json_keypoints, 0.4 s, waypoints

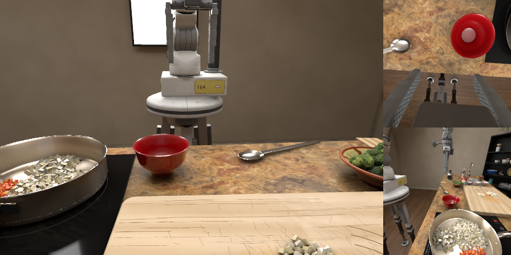R 506 -17 1177, 0 0 -100, -2 -100 0, 78. Camera 1058 -66 1206, -94 9 -33, 9 100 1
{"arm": {"points": [505.1, -16.9, 1297.2, 506.6, 31.7, 1177.1, 504.5, -65.8, 1177.2]}}

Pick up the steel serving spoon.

{"arm": {"points": [483.2, 61.1, 1249.5, 504.2, 92.7, 1128.4, 478.5, 14.3, 1131.6]}}
